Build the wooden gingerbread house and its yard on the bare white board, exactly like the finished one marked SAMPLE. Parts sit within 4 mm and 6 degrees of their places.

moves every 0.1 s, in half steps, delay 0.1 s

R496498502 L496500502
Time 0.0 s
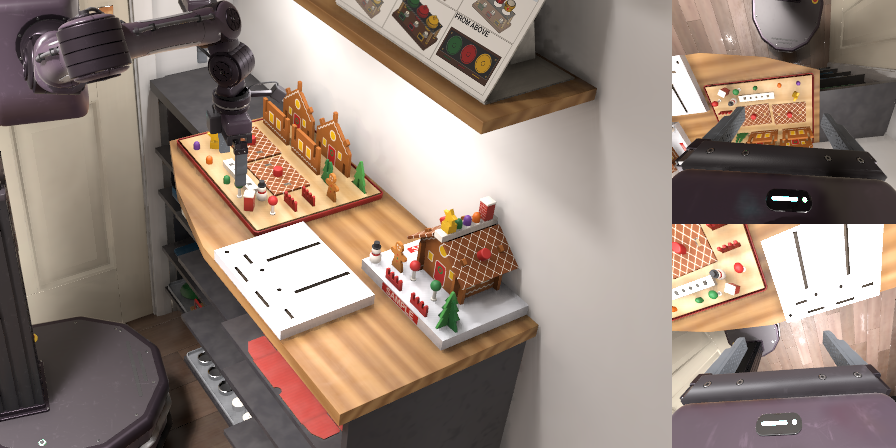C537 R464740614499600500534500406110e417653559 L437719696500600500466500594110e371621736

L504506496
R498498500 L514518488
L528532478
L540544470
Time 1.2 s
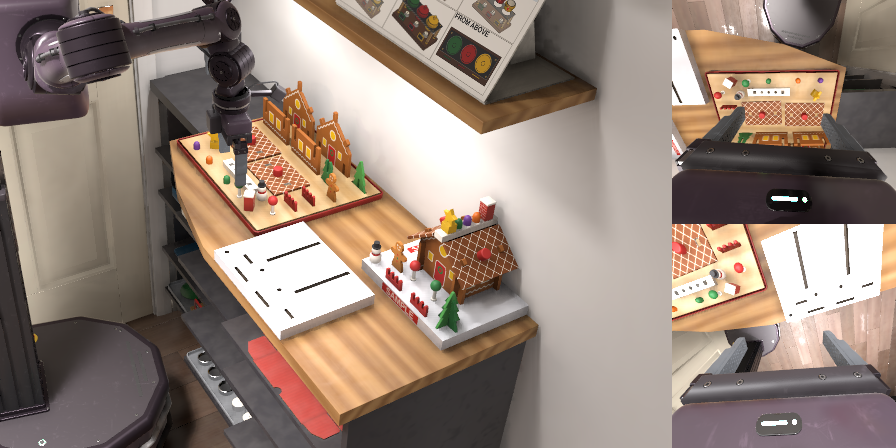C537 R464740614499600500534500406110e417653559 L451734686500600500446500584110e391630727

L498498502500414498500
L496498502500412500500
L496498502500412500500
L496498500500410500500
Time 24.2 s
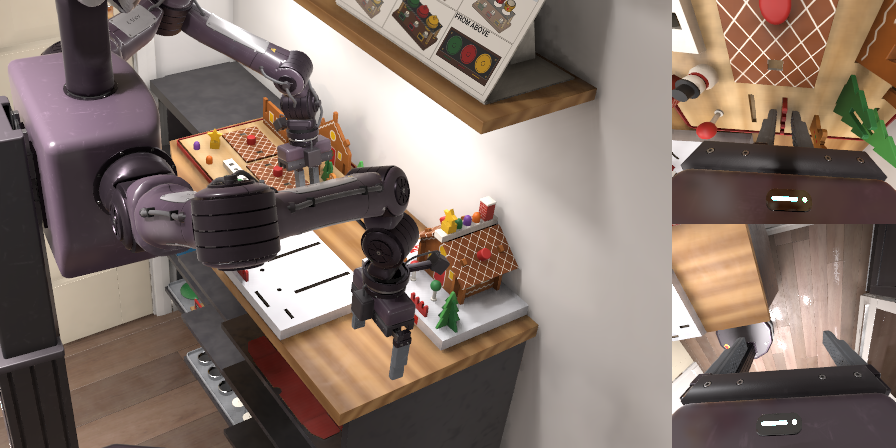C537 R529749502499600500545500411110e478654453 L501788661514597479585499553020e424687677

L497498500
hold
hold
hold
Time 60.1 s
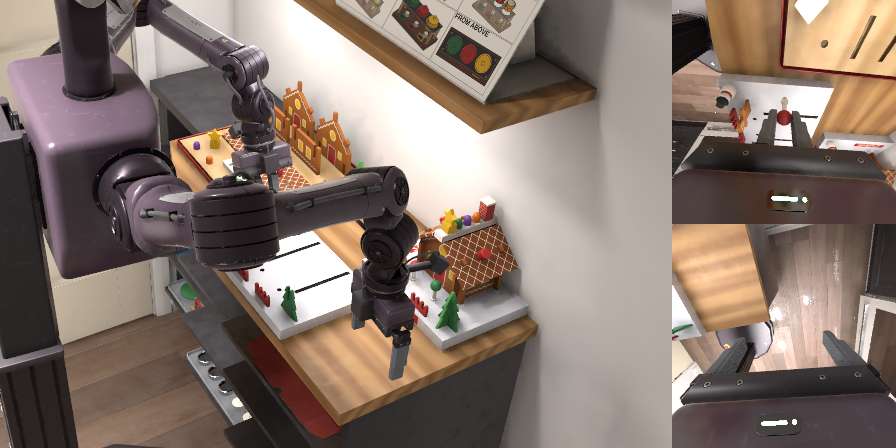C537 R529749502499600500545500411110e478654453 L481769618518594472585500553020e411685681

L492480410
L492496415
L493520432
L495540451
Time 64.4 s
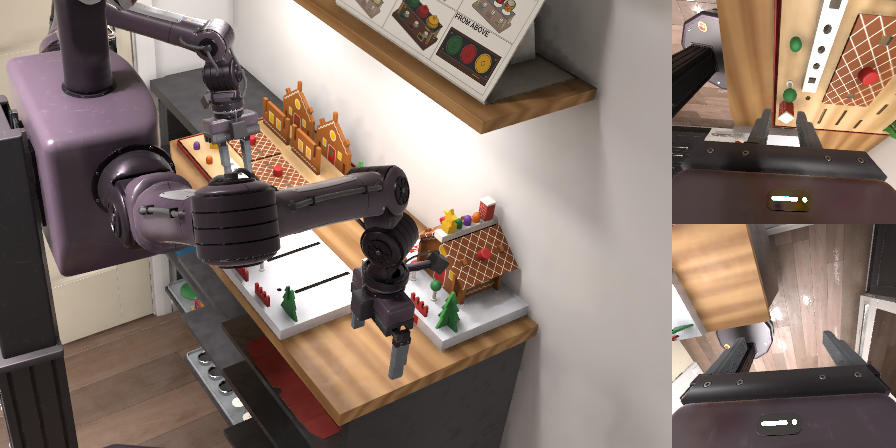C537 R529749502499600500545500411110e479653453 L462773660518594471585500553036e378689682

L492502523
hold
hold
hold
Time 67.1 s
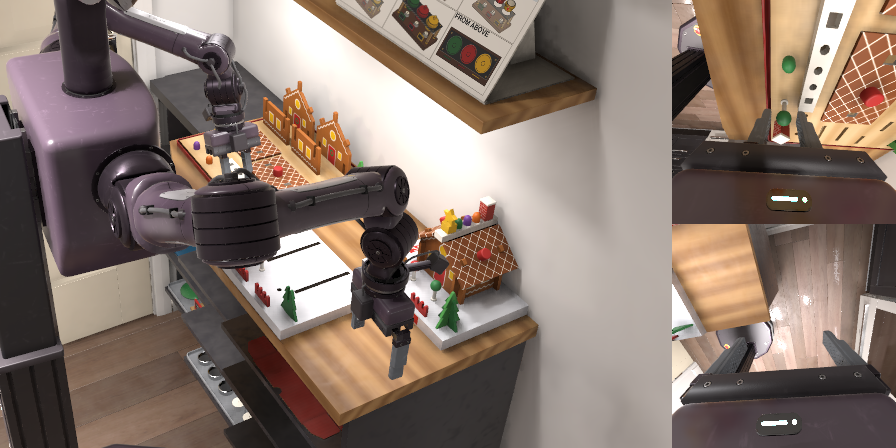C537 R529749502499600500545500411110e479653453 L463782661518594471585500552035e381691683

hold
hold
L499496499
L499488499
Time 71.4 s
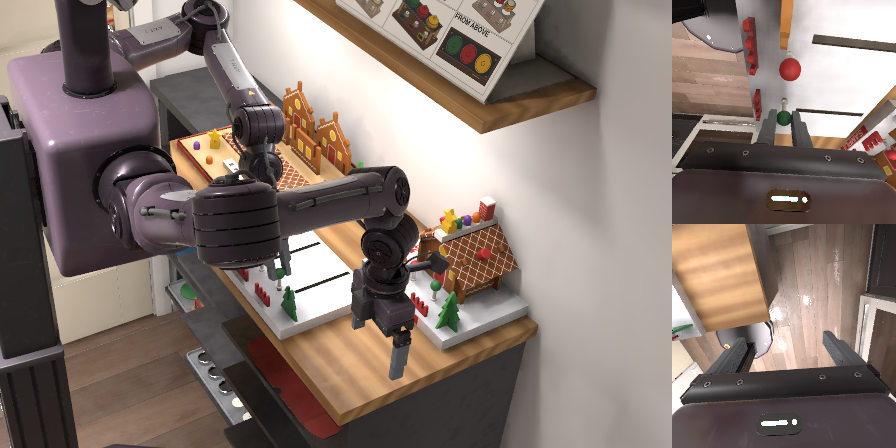C537 R529749502499600500545500411110e479653453 L489780581519594471584499554020e445691664

hold
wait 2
L497500503500500500512
hold
hold
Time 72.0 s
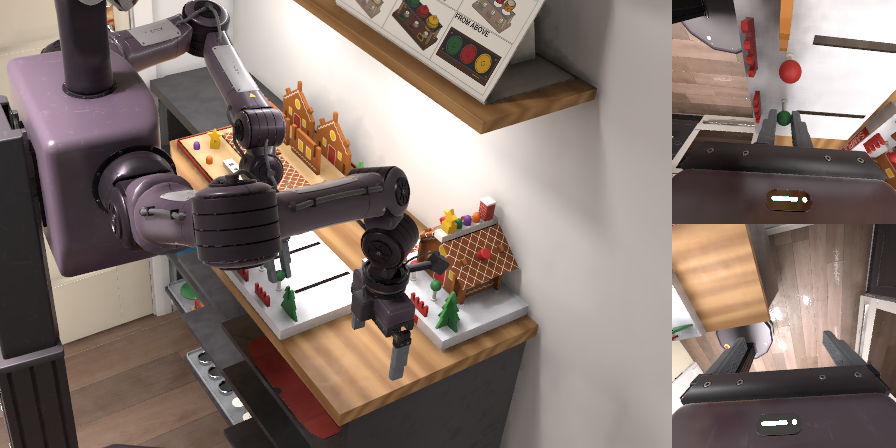C537 R529749502499600500545500411110e479653453 L489780581519594471584499554020e444691664

hold
hold
L497500500
hold
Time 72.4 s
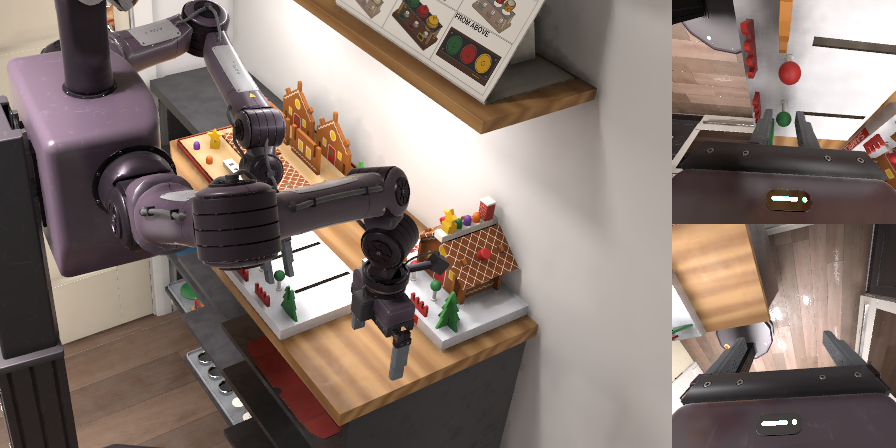C537 R529749502499600500545500411110e479653453 L489780581519594471584499554032e444692664

hold
L500486503
Re504498504 L500466508e496476504
L506456525500494500513e483470515
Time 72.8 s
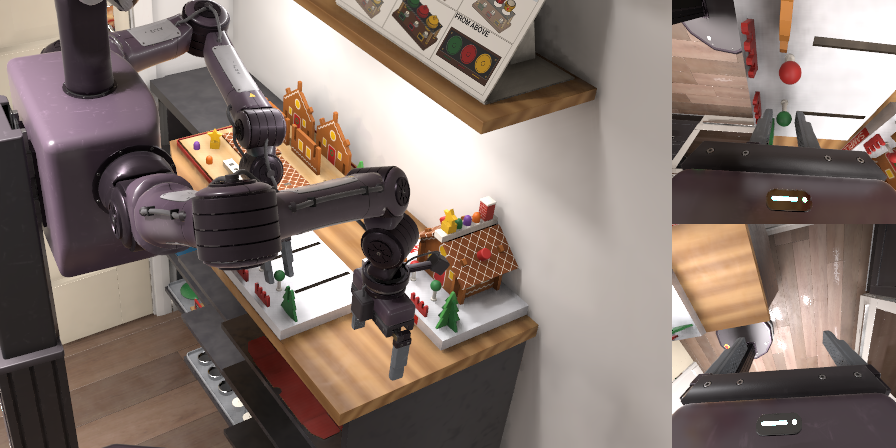C537 R529749502499600500545500411110e479653453 L489778581519594471584499554032e444689664

L517456549500482500500e471474525
L525468563500474500500e469484523
L527484567500468500500e468492525
L525494566500464500500e472500520
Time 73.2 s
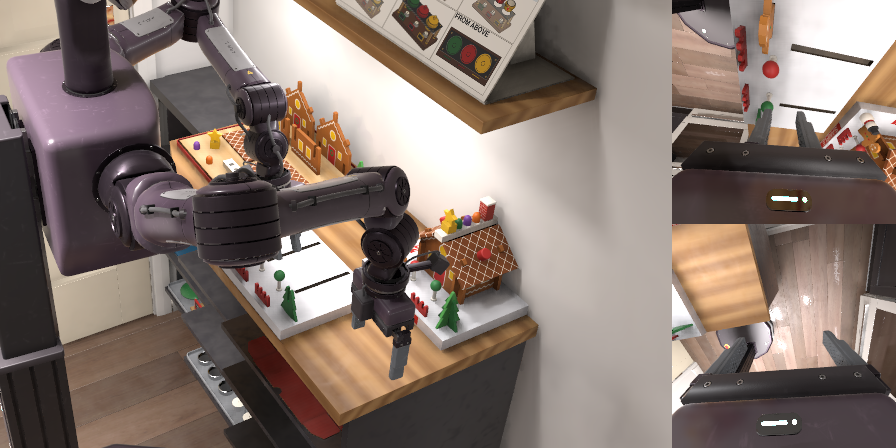C537 R529749502499600500545500411110e479653453 L494771592523594475575499566045e437685670

L525496566500464500500e476502516
L524498567500464500500e479504513
L524498567500464500500e480500512
L525496566500464500500
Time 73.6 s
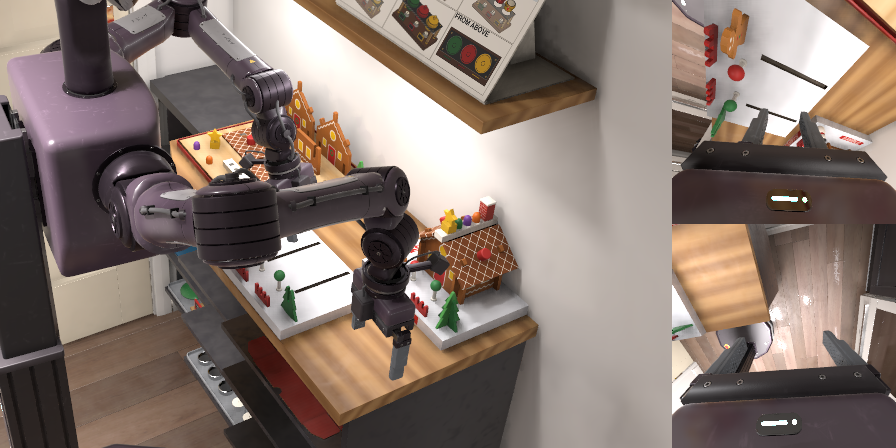C537 R529749502499600500545500411110e479653453 L500770607529594482554500584045e431685673

L525496566500464500500
L524496567501464499500
L523496569501464499500
L524496567500462500500
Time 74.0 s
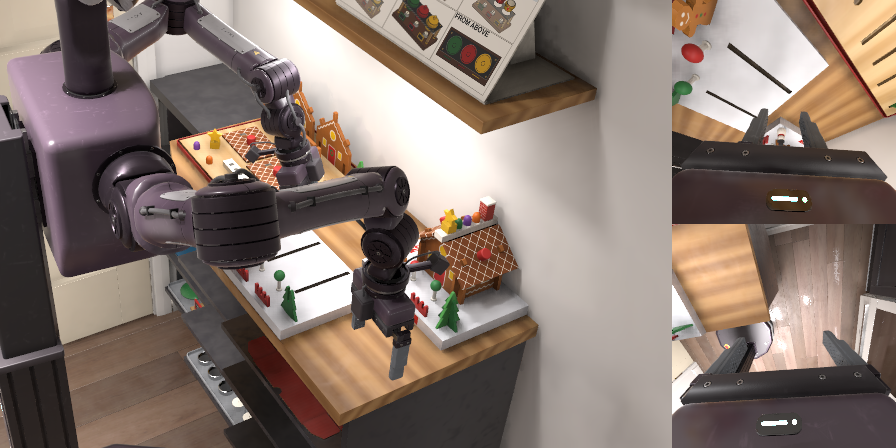C537 R529749502499600500545500411110e479653453 L506769621533594491529499596045e428686675

L523496566500462500500
L523496566500464500500e500498500
L523496566499464499500e500498500
L523496566501464499500e506500497
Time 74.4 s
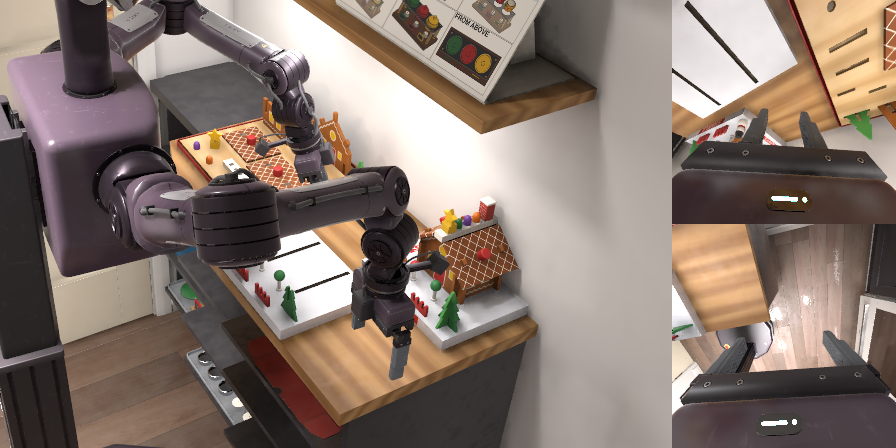C537 R529749502499600500545500411110e479653453 L512769636534594500500500600045e427686676

L523498566501464499500e511500494
L523496566500464500500
L521496567500464500500
L523496566500464500500
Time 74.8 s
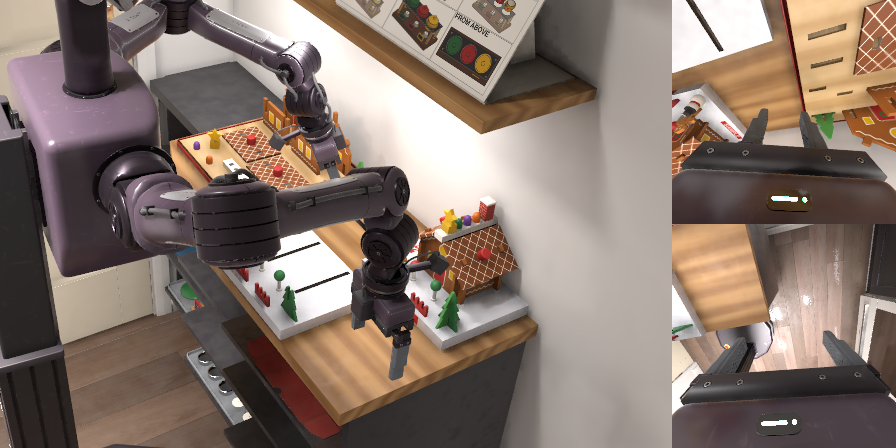C537 R529749502499600500545500411110e479653453 L517768651533594509473500596045e429686675

L521496567500464500500
L523496566501472499500
L523496569501482499500
L520496560500490500500
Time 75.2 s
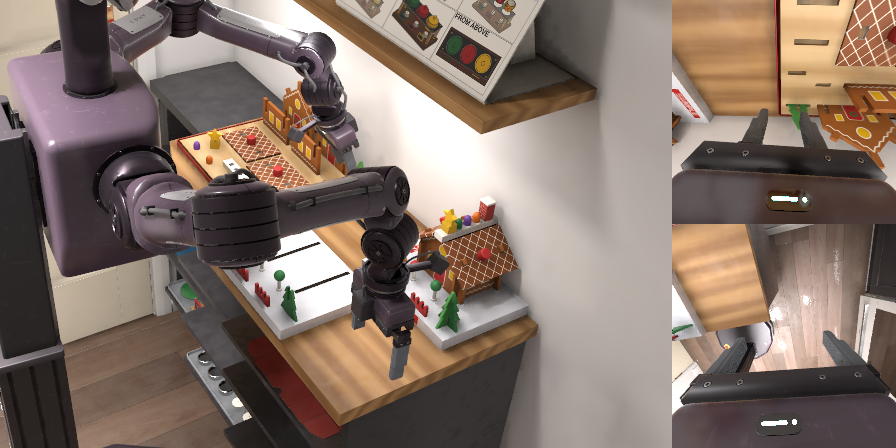C537 R529749502499600500545500411110e478653453 L523768666530594517451500587045e433687673

L514496544
L506496525
L502498510501500499500
hold
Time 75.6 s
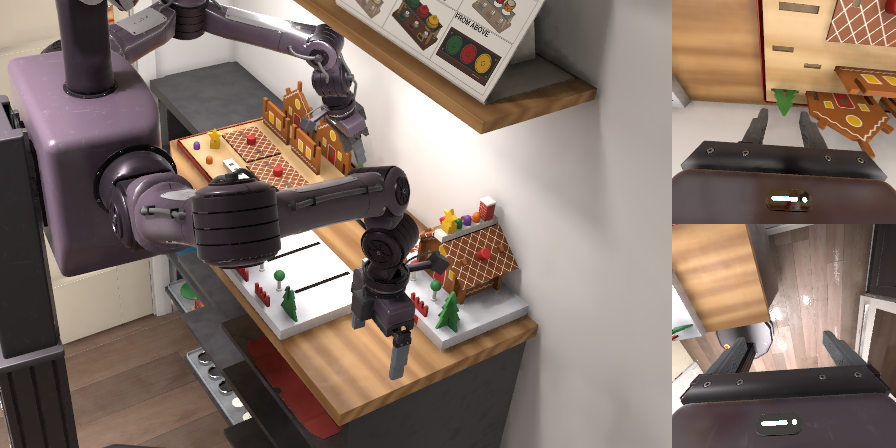C537 R529749502499600500545500411110e478653453 L526767674529594518448500586045e434687672

L497498500
hold
L500510503e508500494
L504530504499500501500e520510488
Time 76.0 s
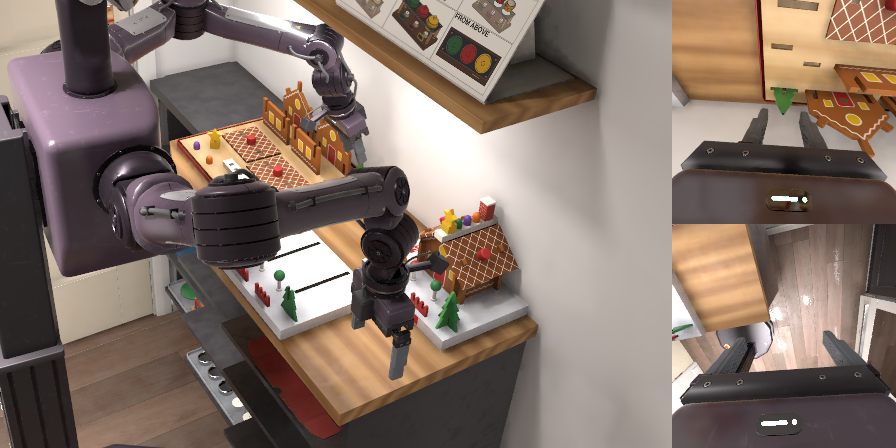C537 R529749502499600500545500411110e478653453 L526768675529594518448500586045e434687672

L509542505e522518485
L511546508
L510542507
L507534507
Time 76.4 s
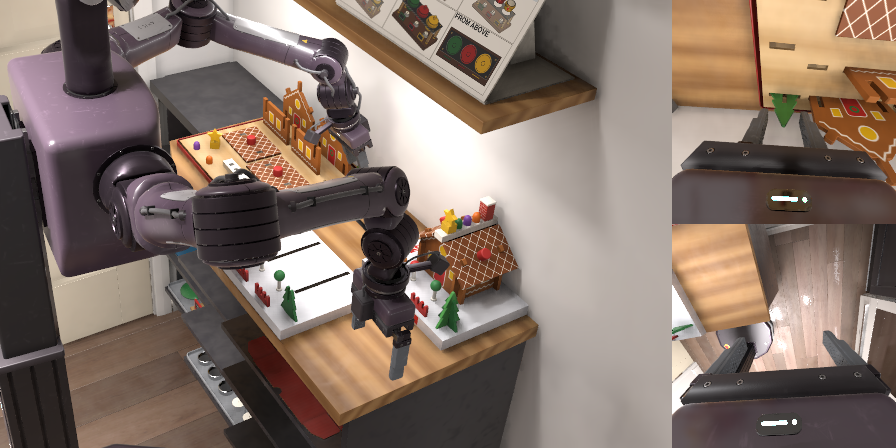C537 R529749502499600500545500411110e478653453 L529778676528594518448500586045e438691669

L504522504
L499508501
hold
hold
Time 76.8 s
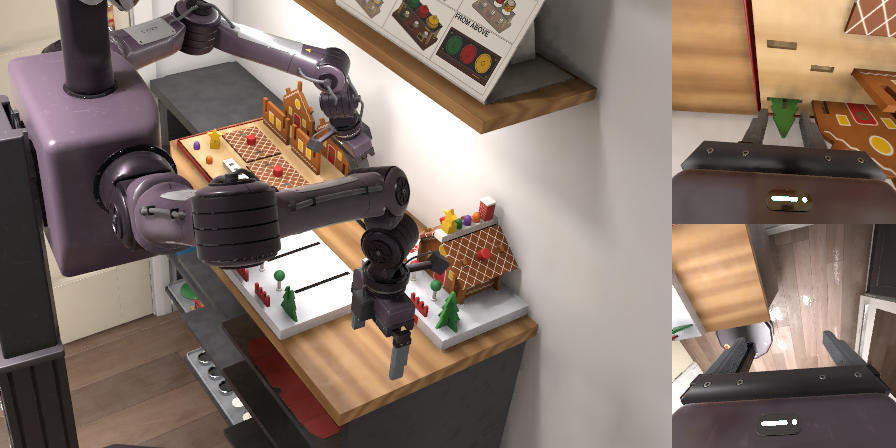C537 R529749502499600500545500411110e478653453 L530781677529594518448500586045e439693668

L497498500500498500460
L497498500500498500460
L497498500500500500460
hold
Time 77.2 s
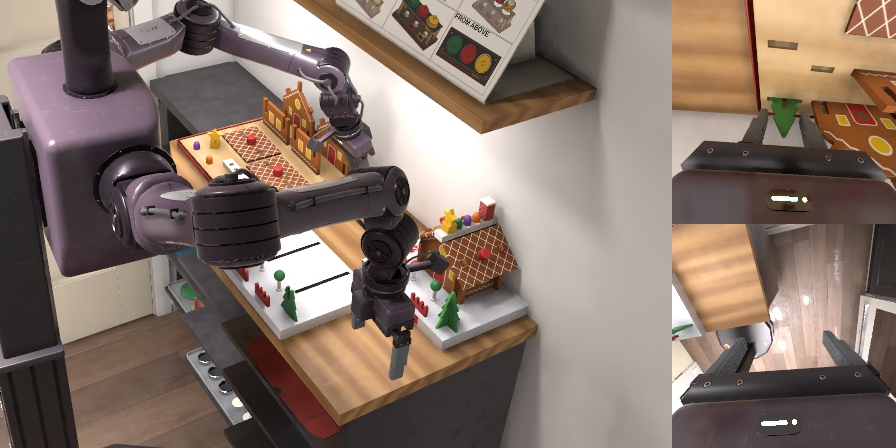C537 R529749502499600500545500411110e478653453 L530781677528594518448500585032e439693668

L496498502499500499468
hold
L497494500500500500500
L497482500
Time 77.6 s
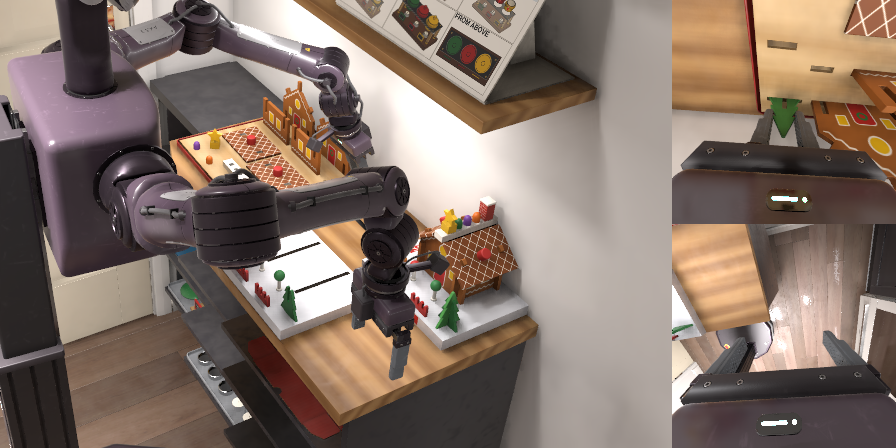C537 R529749502499600500545500411110e478653453 L530781677529594517448500585031e439693668

L494472489500502500500
L488472472
L482476452500510500500
L477478437500522500500
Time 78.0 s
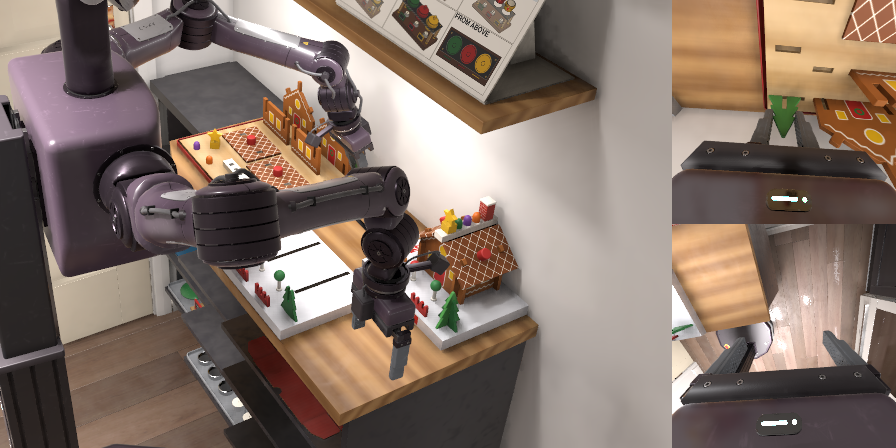C537 R529749502499600500545500411110e478653453 L528775671529594517451500587031e437690670

L476482427500532500500
L474484423500536500500e487484507
L474484423500536500500
L474484423500536500500
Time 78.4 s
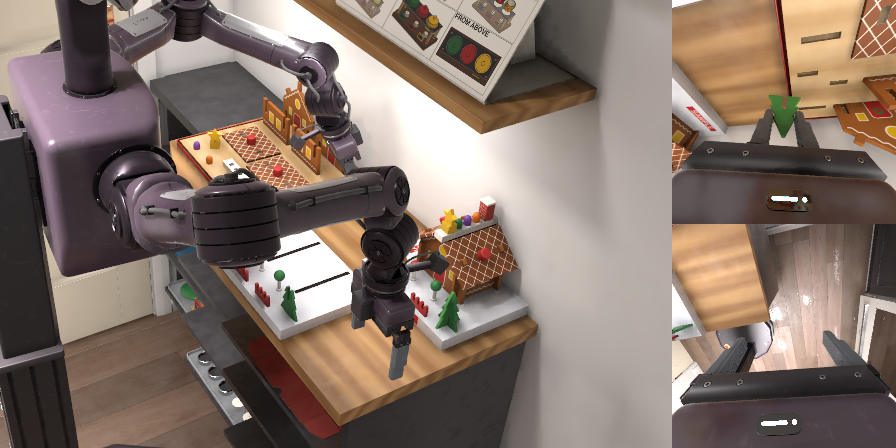C537 R529749502499600500545500411110e479653453 L523772654533594509475499597031e433687672

L473486421497536500500
L473484421497536500500
L473484421500536500500
L473484421500536500500e510486493
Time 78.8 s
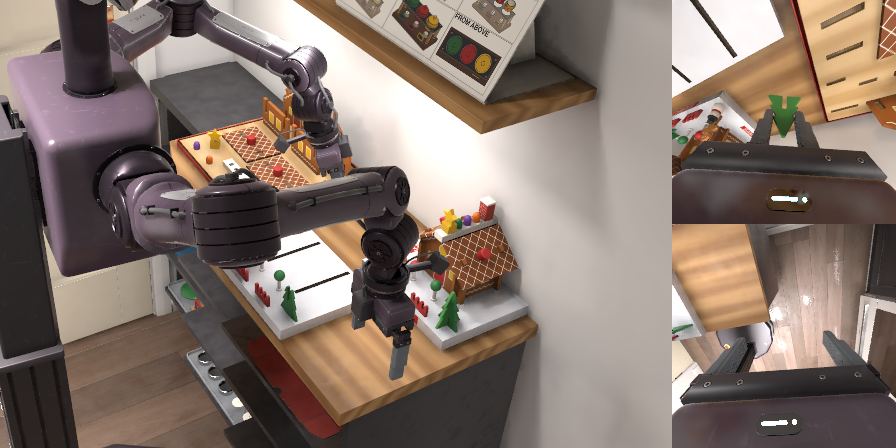C537 R529749502499600500545500411110e479653453 L518768636534594499502500600031e432686673

L473486421500536500500
L473484421500536500500
L473484421500536500500
L473484421500536500500
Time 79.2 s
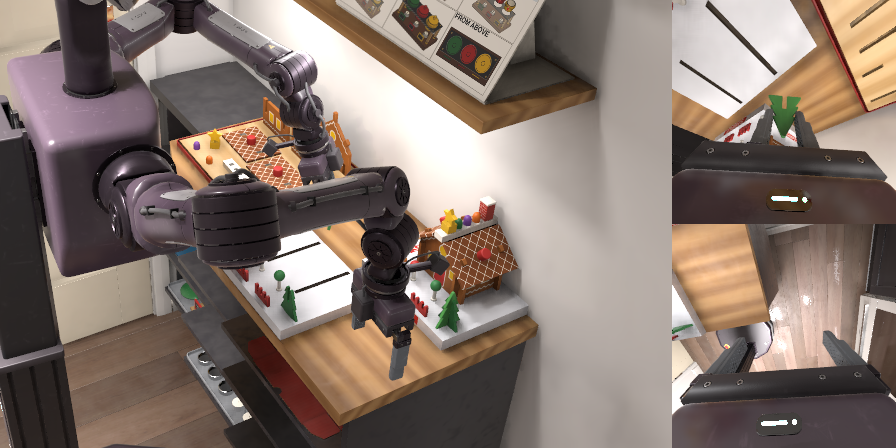C537 R529749502499600500545500411110e479653453 L513765618533594490530499595031e434683671

L471486423499536501500
L471486423497536500500
L471484423499536499500e522490483
L470484421500536500500e526486478
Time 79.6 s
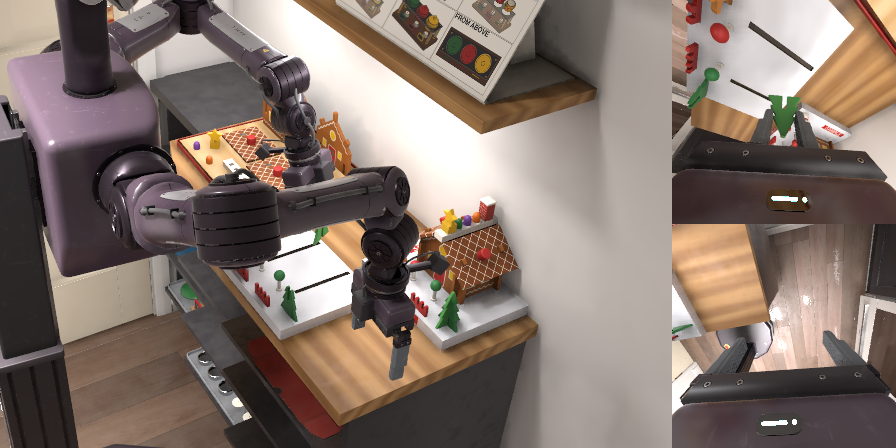C537 R529749502499600500545500411110e479653453 L507762601529594481555500583031e438682668

L471484423500536500500e530486471
L471484423500536500500
L471482423500536500500
L469484420500534500500
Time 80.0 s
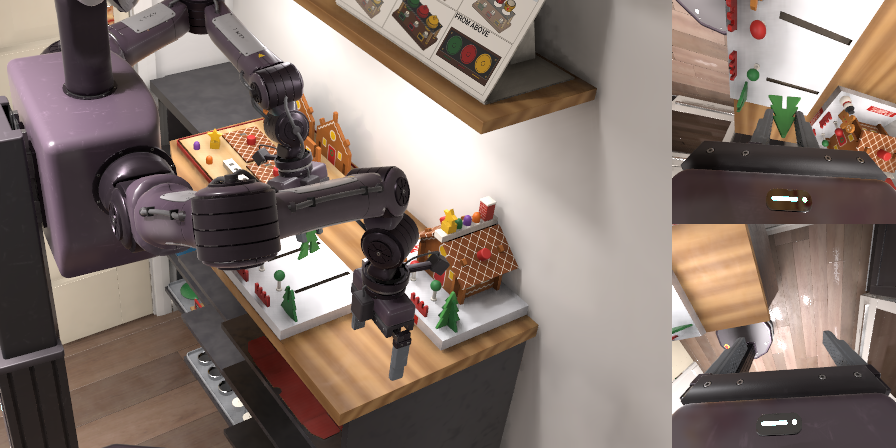C537 R529749502499600500545500411110e479653453 L501759583522594475576500565031e445679662

L469488423499528499500
L472494428499516499500
L477498440
L483502457
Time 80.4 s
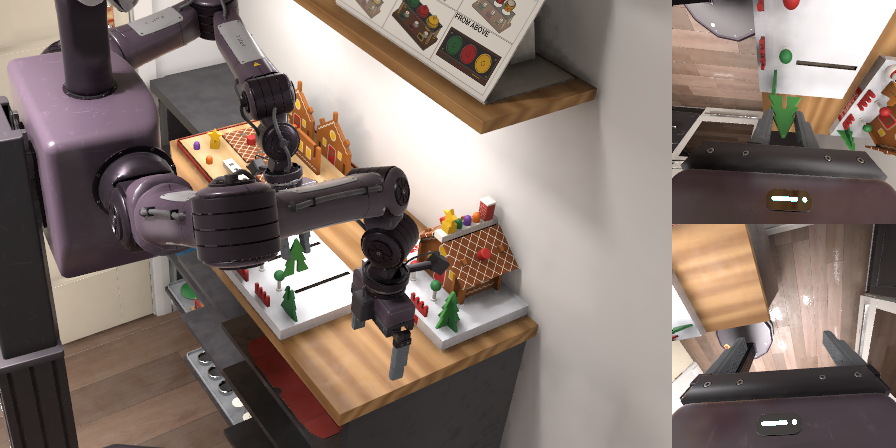C537 R529749502499600500545500411110e479653453 L495757568519594472584499554031e452678654

L490504473
hold
L497498500
hold
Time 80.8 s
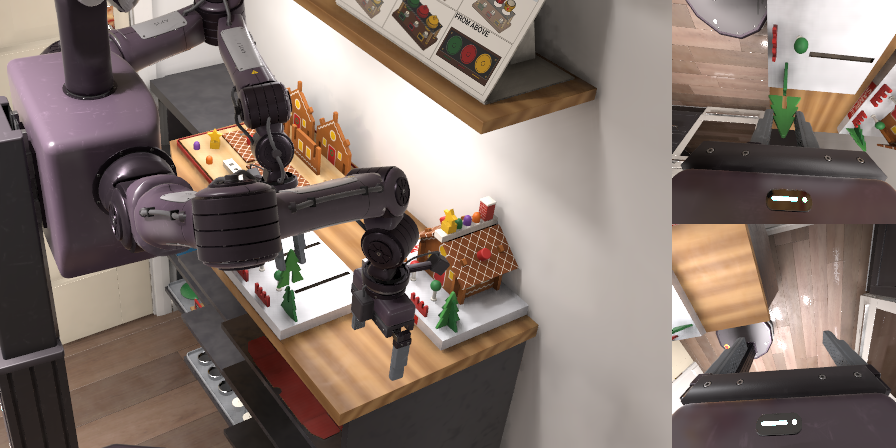C537 R529749502499600500545500411110e479653453 L495758564519594471584500554031e454679651

hold
L496508502501500501500
L496516502
L497516500e505502491
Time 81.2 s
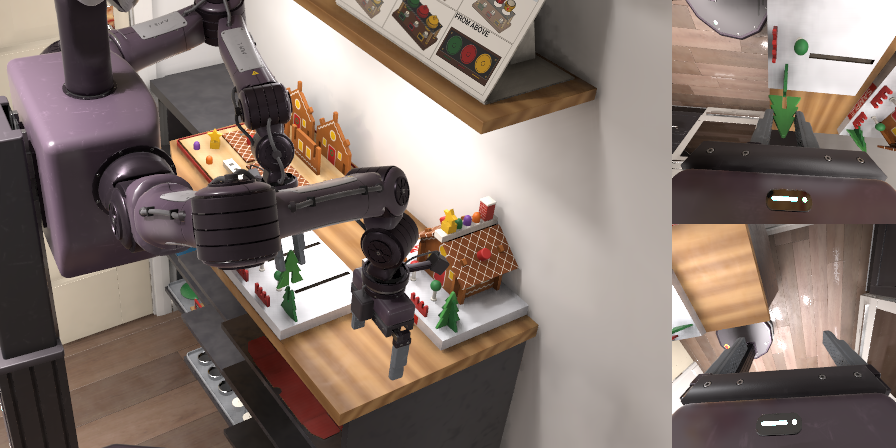C537 R529749502499600500545500411110e479653453 L494760564518594472584500554031e454680651

L497516500
L496522502
L496528502500502500500
L497528500
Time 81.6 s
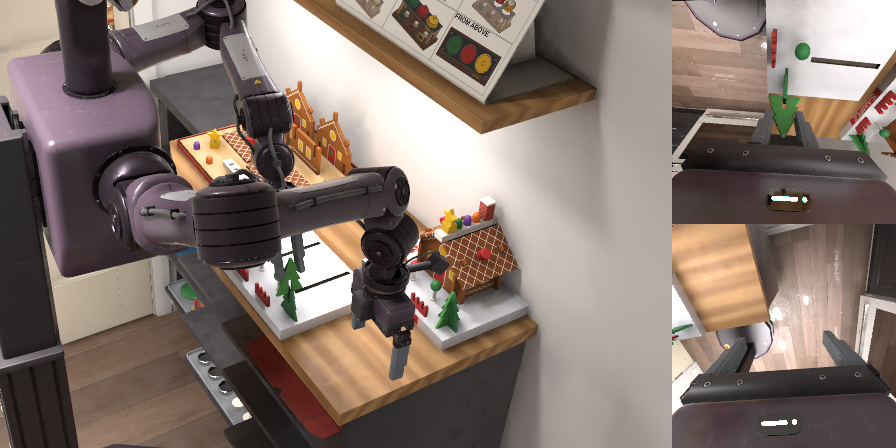C537 R529749502499600500545500411110e479653453 L494765564518594472584500554031e455682650

L497526500
L497524500
L499522501
L496526502
